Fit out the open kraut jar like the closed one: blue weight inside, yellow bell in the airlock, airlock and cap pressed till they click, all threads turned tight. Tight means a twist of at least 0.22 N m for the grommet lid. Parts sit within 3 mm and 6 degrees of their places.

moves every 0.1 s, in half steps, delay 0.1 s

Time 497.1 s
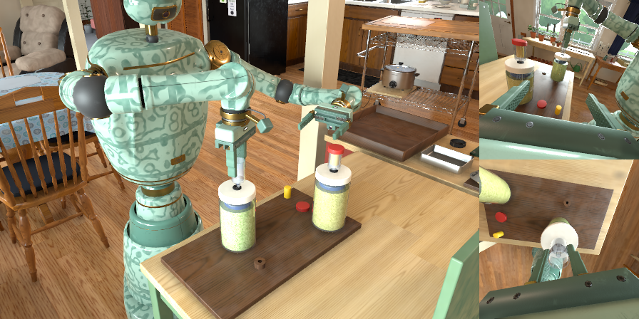C528 R496617452500600500453500412033e425566442 L556624521439521424422500563110e539622614

hold
R500506503
hold
R502508504
R501506501
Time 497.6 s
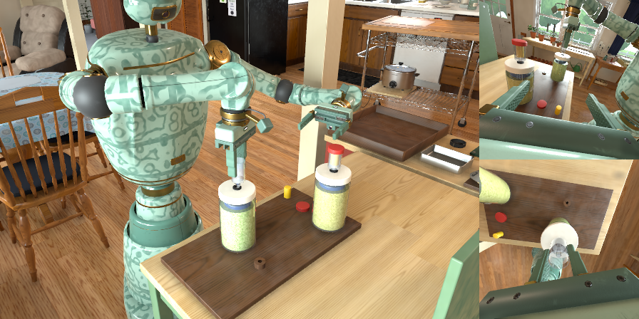C528 R496617452500600499452500412033e425566442 L555624521439521424422500563110e539622614

hold
R503506500
R501506499
R500506497
hold
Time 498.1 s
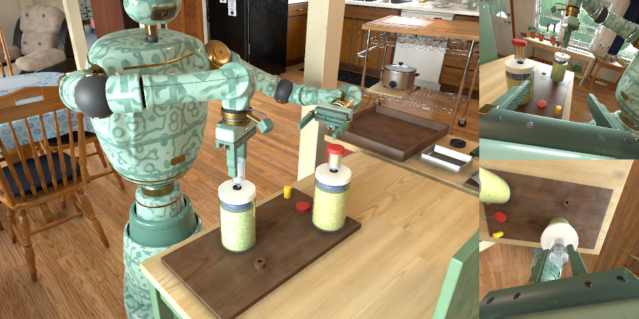C528 R496617452500600500453500412033e425566443 L555624521439521424422500563110e539622614

R497506497
hold
R494506497
hold
R494508500
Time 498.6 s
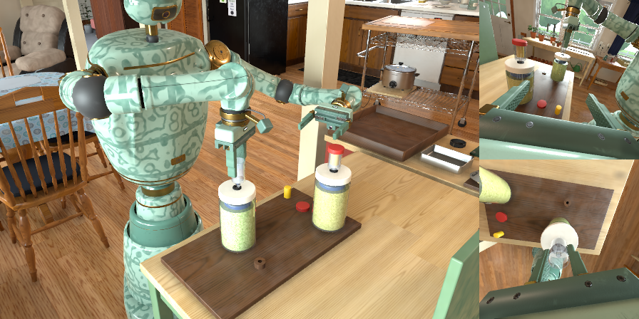C528 R496617452501600500453500412033e424566442 L556624521439520424422500563110e539622615

R494508503
R494506503
R496506504
R499504501
R500502500
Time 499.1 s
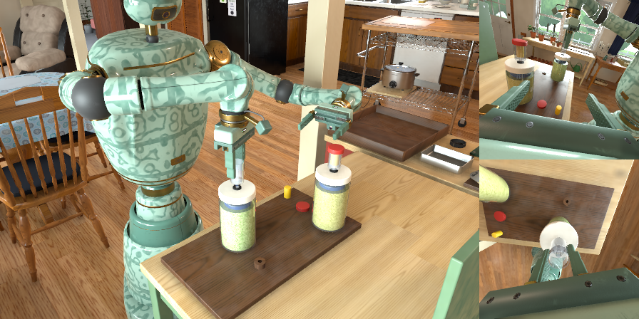C528 R496618452500600500453500412033e424566442 L556624521439521424422500563110e539622614

R500504500501500499500
R500506500
R500508500
R500506500500500500500
R500506500501500501500
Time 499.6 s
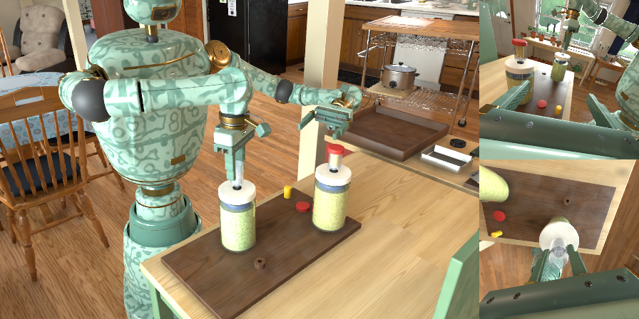C528 R495620452500600501453501412033e424567442 L556624521439521424422500563110e539622614

R499508501
R499510501501500501500
hold
R499512501
R499510501
hold
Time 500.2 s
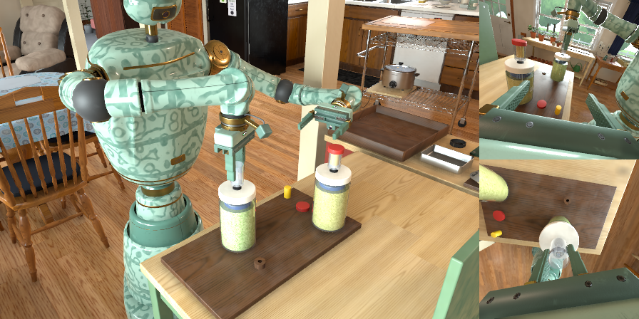C528 R495620452499600501453501412033e424568442 L555624521439521424422500563110e539622614

R497508500
hold
R500500500500500500500
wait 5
R500504500
R500508500
R500514500
R500518500
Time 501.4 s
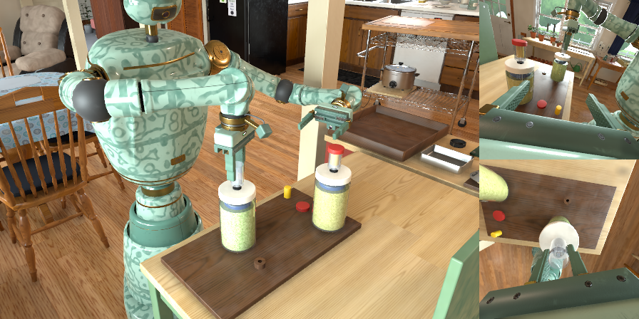C528 R495620452499600501453501412033e424568442 L556624521439521424422500563110e539622615

R500522500
R500526500
R500530500
R500532500
R501502499501500501500
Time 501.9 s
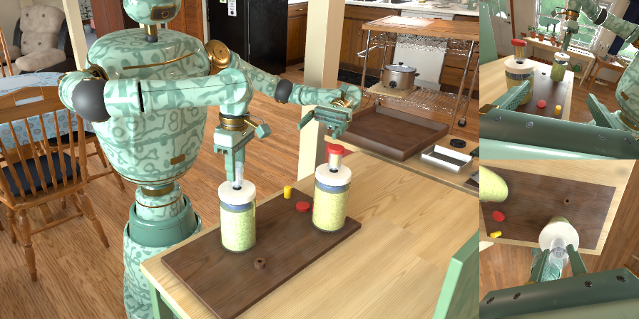C528 R495620452500600500453500412033e424568442 L555624522439521424422500563110e539622614

hold
hold
R499502501
hold
hold
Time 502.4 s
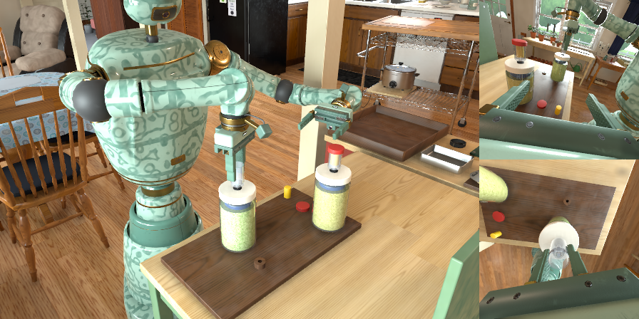C528 R496620452500600500452500412033e424568442 L555624521439521424422500563110e539622615

R500500500
R499498501
hold
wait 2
R500498500501500501513
hold
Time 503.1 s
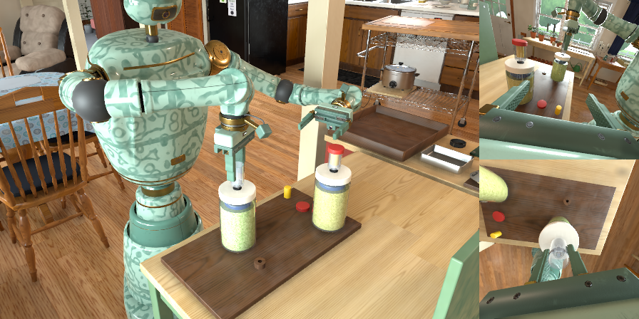C528 R496620452500600500452500412033e424568442 L556624521439521424422500563110e539622615

hold
R499498501
R499492501
R499478501
R500454500501498499500
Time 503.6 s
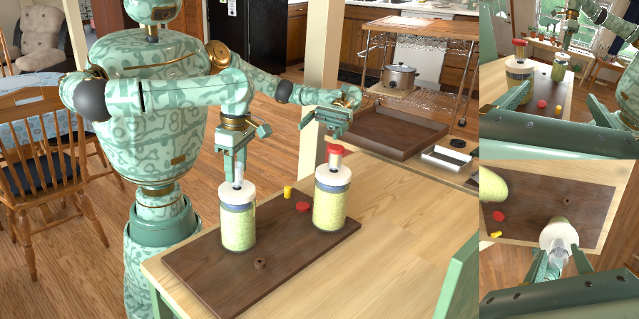C528 R496619452499600501452501412046e424567442 L556624521439521424422500563110e539622615

R500426500500496497500
R513426518500494494500
R535450547500488489500
R554488574498482484500
R563518587497480483500
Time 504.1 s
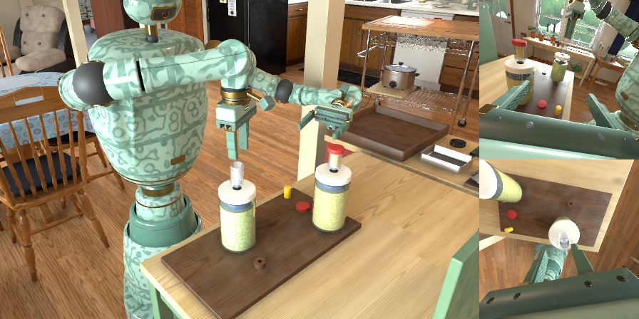C528 R499605456504600501457503410046e426560445 L555624521439521424422500563110e539622614

R563538593498482484500
R563544593500482483500
R565544592498482482500
R565542592497484483500
R562546592497484483500
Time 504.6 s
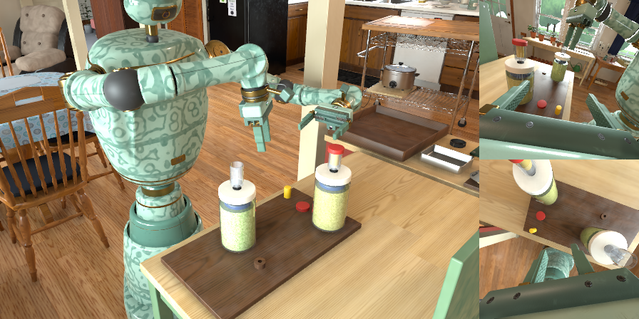C528 R516613479518598501474505404046e439566452 L556624521439521424422500563110e539622614

R562552589497482483500
R557562582497482483500
R550576572495484485500
R540590557495486485500
R524602539497488486500
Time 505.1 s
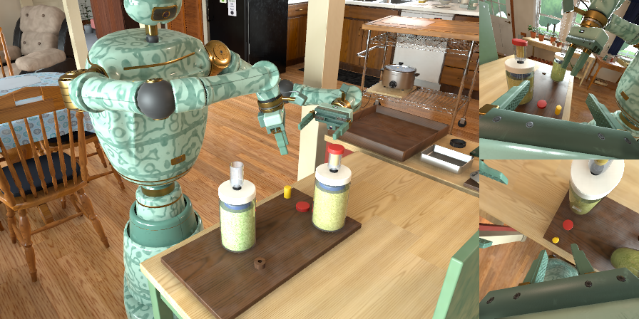C528 R531628501530595500489504401046e452576464 L556624521439521424422500563110e539622614

R512608519497492489500e504578507
R503606508497494492500
R500588503498494493500
R499560501
R497532500500498497500
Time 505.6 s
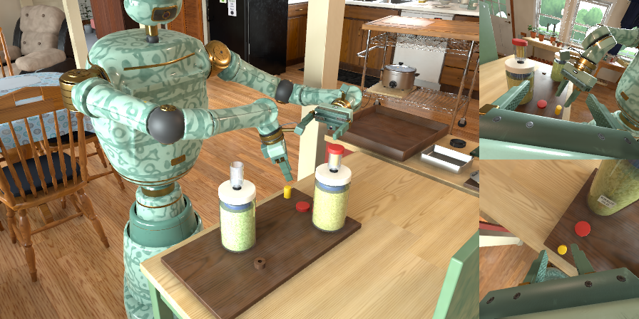C528 R535654506538592500497501400046e454594467 L556624521439521424422500563110e539622615

hold
hold
hold
R499506499
R499514499
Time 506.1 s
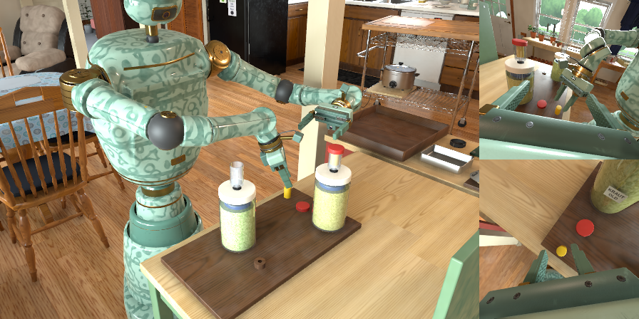C528 R535659506539592500498501400046e453597467 L556624521439521424422500563110e539622615

R499524499497502500500
R499528499
R499520499499500499500
R499512499
hold
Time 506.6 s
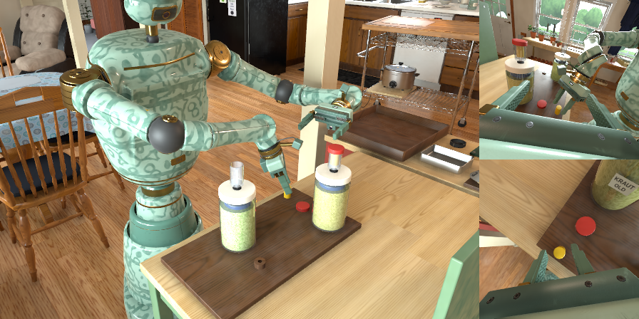C528 R535664506540592499498500400046e453600468 L556624521439521424422500563110e539622615

hold
hold
R499498501500500500470
hold
hold
hold
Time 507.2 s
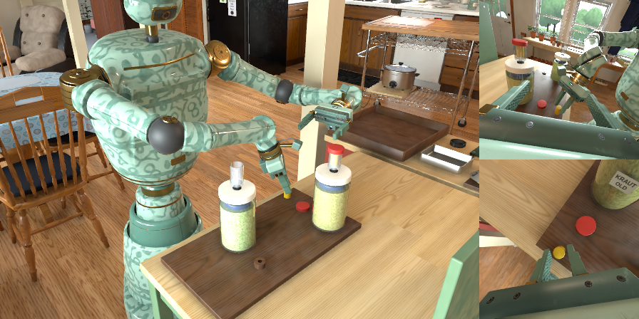C528 R535665506540592499498500400021e453600468 L556624521439521424422500563110e539622615

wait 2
R500492500
R500480500
R499458499500502500500
R499430499500504500500
R497408494499508501500
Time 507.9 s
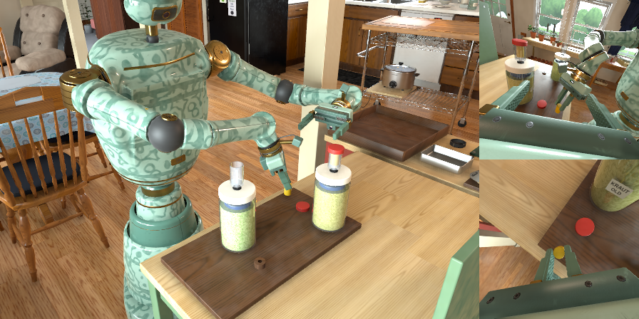C528 R535660506540592499497500400021e453598468 L556624521439521424422500563110e539622615

R491396489499510501500
R481396474500512503500
R468404456501512501500
R459414439501514501500
R449426429499516501500
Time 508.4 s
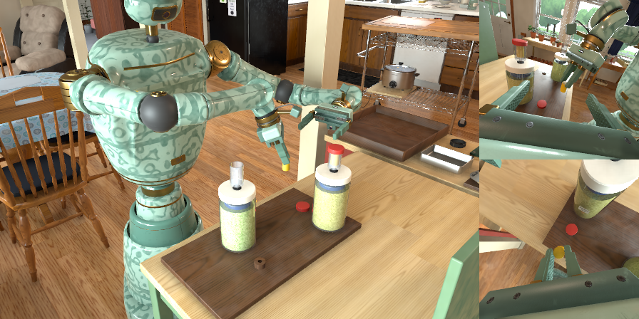C528 R531635501539592495488500401021e450581462 L556624521439520424422500563110e539622615

R446432424499516501500
R443436421499516501500
R443438421500518503500
R443438421500518503500
R444438419500516500500
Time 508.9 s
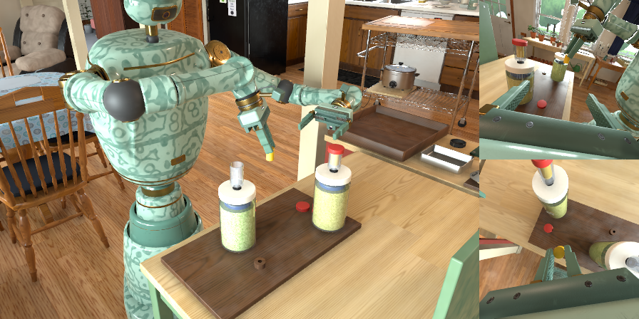C528 R517617482538592490474500403021e436570448 L556624521439520424422500563110e539622615

R443436421500516500500
R444436419499516501500
R443438421499518501500
R449456426500516500500
R456490439500514500500
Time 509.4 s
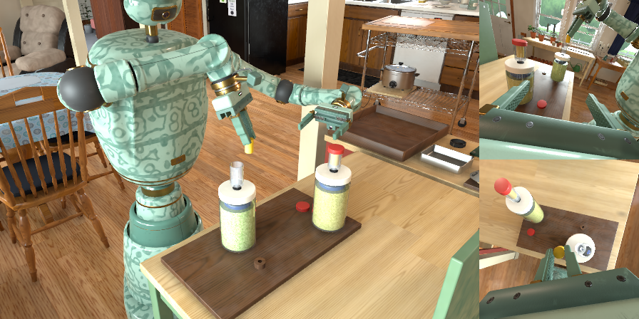C528 R503600461536592484460500408021e418561440 L556624521439520424422500563110e539622615

R469516457499512499500
R485528481
R496524496
hold
hold
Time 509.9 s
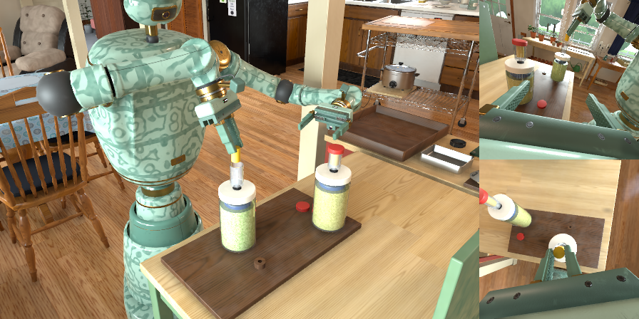C528 R496603452536592481453500412021e410563437 L556624521439521424422500563110e539622615

hold
R501504501
R503508500
R501512499
R500514500
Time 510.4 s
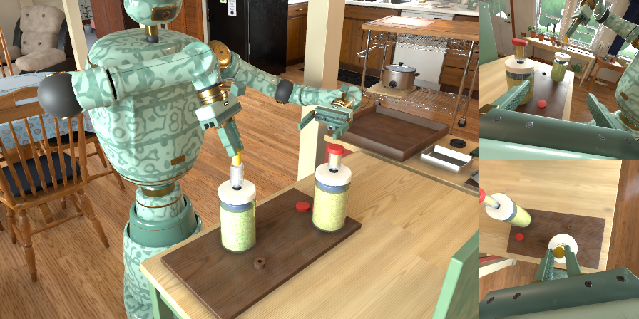C528 R497604452535592481453500412021e410563437 L556624521439521424422500563110e539622615

R499520501
R499526501
R499524501
R499518501500500500513
hold
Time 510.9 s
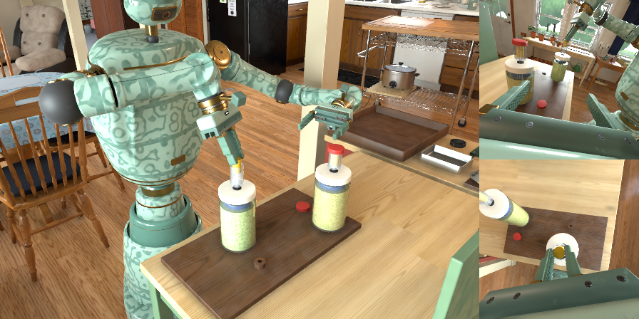C528 R497610452535592481453500412021e410566436 L556624521439521424422500563110e539622615

hold
hold
hold
hold
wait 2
R500488500
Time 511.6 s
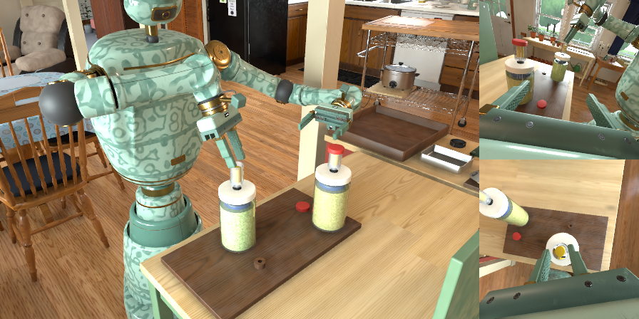C528 R497611452535592481453500412034e410567436 L556624521439521424422500563110e539622615

R500472500500500500503
R503446503
R512434511500500500505
R538470530499500499500
R562520551499500499504
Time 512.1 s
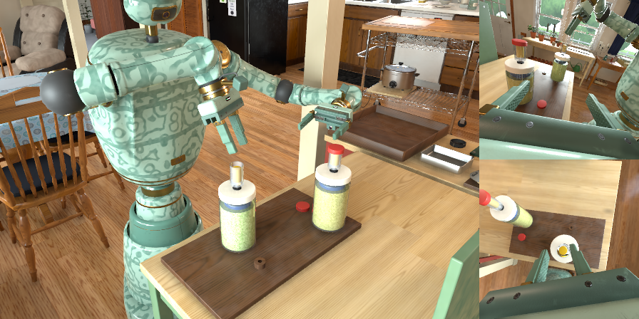C528 R498600453536592481453500412041e411562438 L555624521439521424422500563110e539622615

R574554559499500499500
R574562559498500496504
R571564559
R569564558498498496505
R571566559498498496500
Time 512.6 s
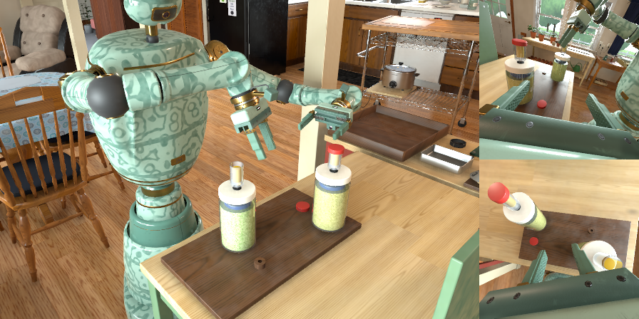C528 R517614468537591480453500412054e430567445 L556624521439521424422500563110e539622615

R571566559498498496504
R569566558
R568568556498500496503
R565576553
R559582548498500496503
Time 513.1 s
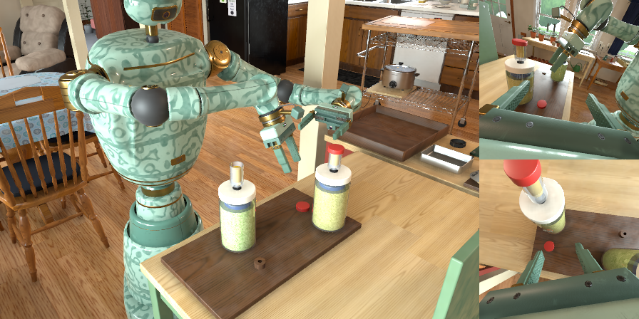C528 R536632482539590479454499411061e448578459 L556624521439521424422500563110e539622615

R545592537
R530600526500498494500
R516598515
R504590507
R499566501
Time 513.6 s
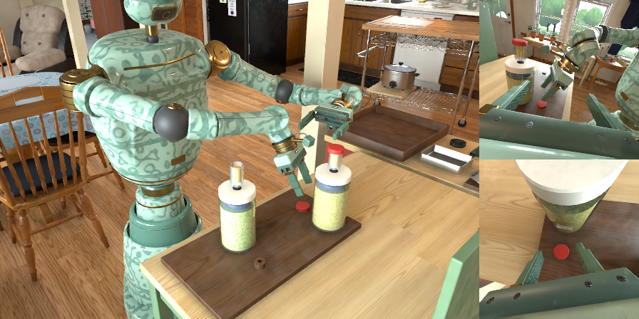C528 R545656489541589479454500411064e457593472 L556624521439521424422500563110e539622615

R497542500499500499503
R497520500
hold
hold
R500498500
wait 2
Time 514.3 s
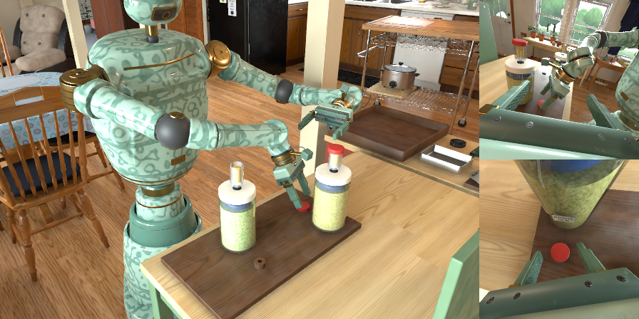C528 R545664489541588478454500411067e457600474 L556624521439521424422500563110e539622615

hold
R499506501
R499514501
R499524501
R499526501
R499522501
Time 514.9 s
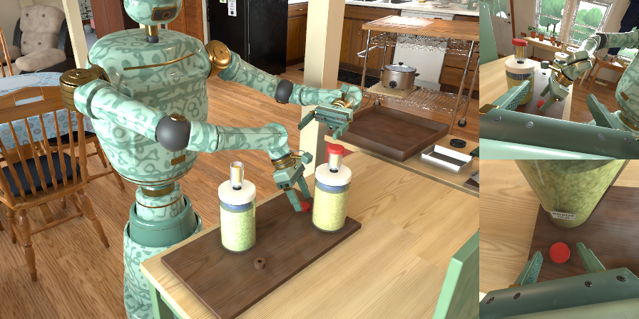C528 R545668489541588478454500411067e457602475 L556624521439521424422500563110e539622615

R499512501
hold
hold
R499500501501500499460
R499500501501500499460
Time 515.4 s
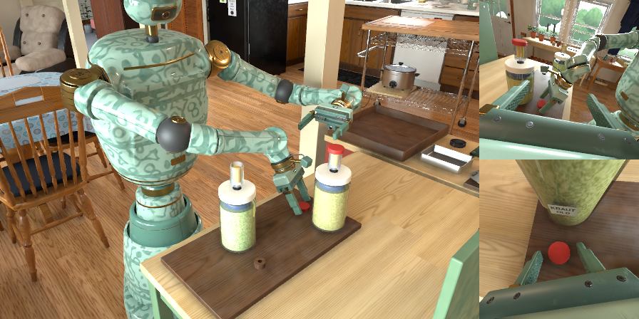C528 R545670489542588478454499411066e457603476 L556624521439521424422500563110e539622615

R500500503501500501460
R501500501501500501490
R500498500500500500490
R499486499500500500490
R499470499
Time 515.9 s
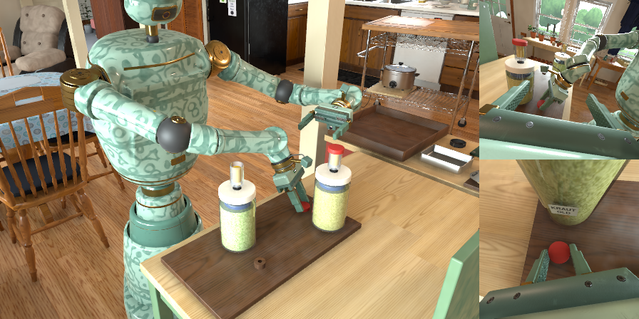C528 R545670490541588478454500411040e457603476 L556624521439521424422500563110e539622615

R500440500
R499414499
R499394499
R497388497
R493386493
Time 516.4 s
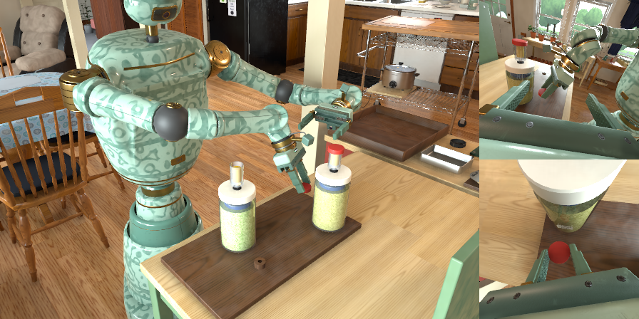C528 R545653489542588479454500411040e457593472 L556624521439520424422500563110e539622615

R483388483e488438475
R465396470500502500500
R448408456
R432426447
R422440440
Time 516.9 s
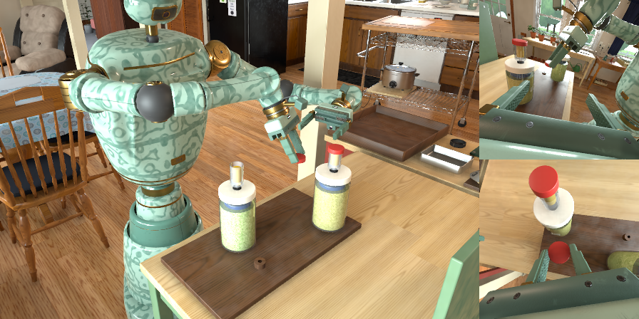C528 R538625484542588479454500411040e451576462 L556624521439520424422500563110e539622614

R416448434
R416450431
R416452431499502501500
R415452433
R415452433
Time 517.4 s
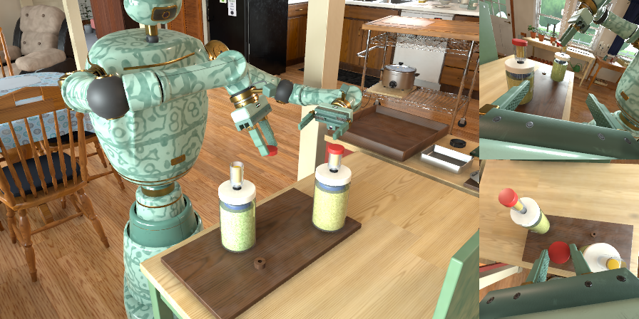C528 R515610466542588478453500412040e430567445 L556624521439520424422500563110e539622615

R419458434
R428486442
R444514455
R468532475
R488532492
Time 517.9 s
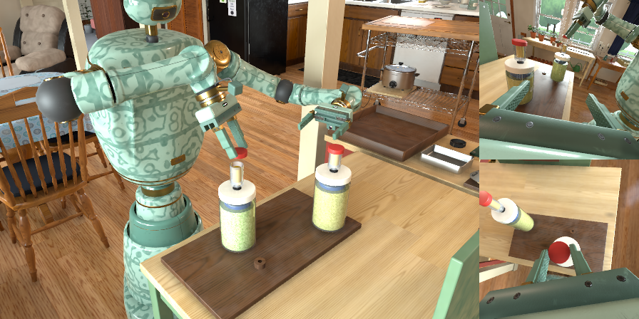C528 R497606452542588478453500412040e409565436 L556624521439521424422500563110e539622615

R497520500
hold
hold
hold
R500502500
R500506500
